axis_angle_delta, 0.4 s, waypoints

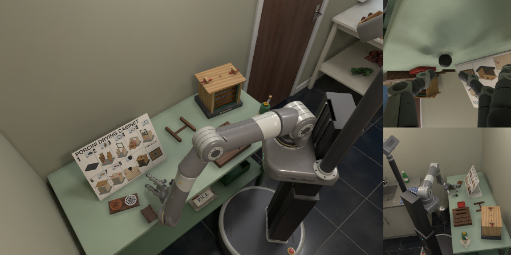R 577 107 62, 14 -83 -54, 98 6 17, 54, tips 0 -40 176, 30 123 159, 0 38 178, -30 125 157. Base. Camera 372 781 1357, 9 -63 -77, -99 -12 -1

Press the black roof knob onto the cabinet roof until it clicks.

position: 0.2 -1.1 -3.2; rotation: 0.70 -0.53 0.48 0.1; gripper: 5.5; thumb: 0.0 0.0 0.0; index: 0.0 0.3 -0.2; middle: 0.0 0.0 0.0; ring: 0.0 0.0 0.0
base: 0.0 0.0 0.0
